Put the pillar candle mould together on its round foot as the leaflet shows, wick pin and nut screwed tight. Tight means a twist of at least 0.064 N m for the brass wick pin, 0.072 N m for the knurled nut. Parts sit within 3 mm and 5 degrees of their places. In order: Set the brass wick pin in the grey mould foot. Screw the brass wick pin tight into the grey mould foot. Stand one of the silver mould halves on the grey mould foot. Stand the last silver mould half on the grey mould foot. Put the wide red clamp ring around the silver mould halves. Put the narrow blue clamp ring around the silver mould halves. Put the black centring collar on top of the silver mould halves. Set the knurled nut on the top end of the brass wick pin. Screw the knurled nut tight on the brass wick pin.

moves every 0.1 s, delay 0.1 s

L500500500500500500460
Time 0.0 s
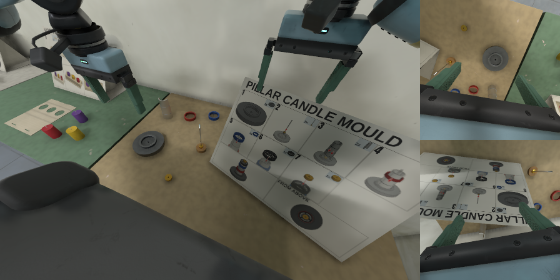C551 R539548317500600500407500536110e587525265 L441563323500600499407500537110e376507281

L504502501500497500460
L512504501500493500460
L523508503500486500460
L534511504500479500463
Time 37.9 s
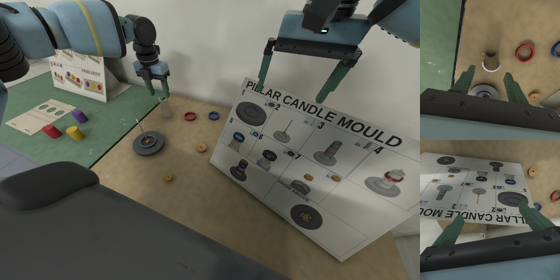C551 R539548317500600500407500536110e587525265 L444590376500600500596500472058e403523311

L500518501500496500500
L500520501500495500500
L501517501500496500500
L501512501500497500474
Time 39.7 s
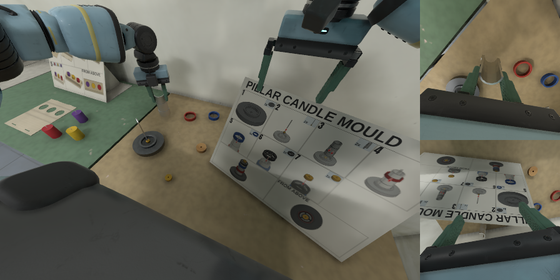C551 R539548317500600500407500536110e587525265 L444593373500600500595500532040e401521310

L498494488499451500500
L498495489499450500500
L498495489500450500500
L498494488500451500500
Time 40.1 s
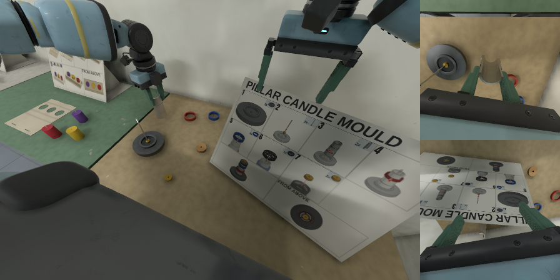C551 R539548317500600500407500536110e587525265 L443591368500600500548500587040e398517307

L498494488500451500500
L498495488499450499500e494492493
L499495488499450499500e494493493
L499494488500451500500
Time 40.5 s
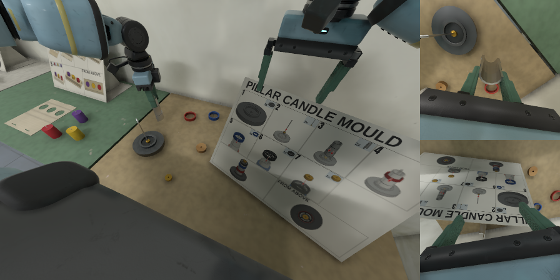C551 R539548317500600500407500536110e587525265 L442589363500600500476500597040e396513304

L498494488500451500500
L497495486500451500500
L496498481499454500500
L493502473500468500500
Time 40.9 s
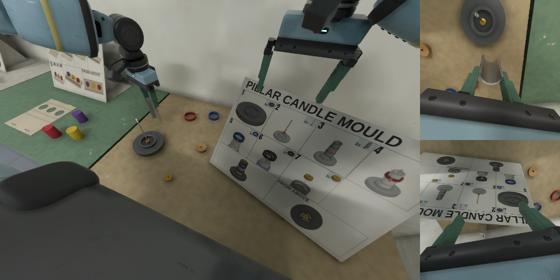C551 R539548317500600500407500536110e587525265 L442586357500600500417500556040e394509300

L491506467500483500500
L491507469
L493506477
L496504487
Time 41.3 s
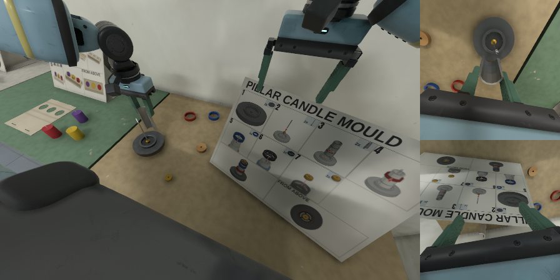C551 R539548317500600500407500536110e587525265 L439588344500600500404500527040e387507294

hold
hold
hold
L499502496
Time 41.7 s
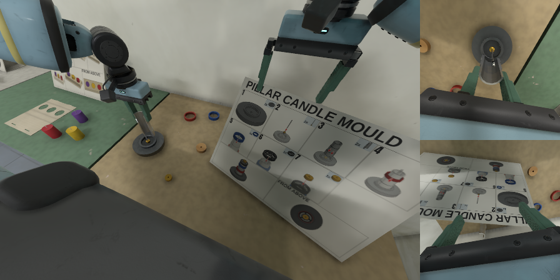C551 R539548317500600500407500536110e587525265 L438589341500600500404500528040e384508292

L497505492
L497506491
L497506491
L498507494500499500500
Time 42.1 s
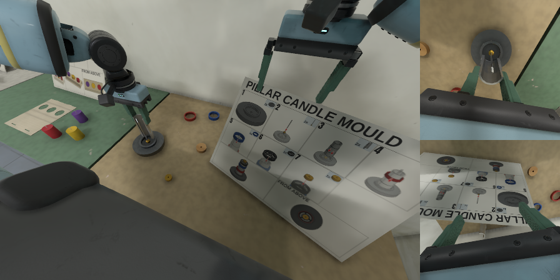C551 R539548317500600500407500536110e587525265 L437591338500600500404500528040e382509291

L499508498
L500506502
L501504503
L501504502
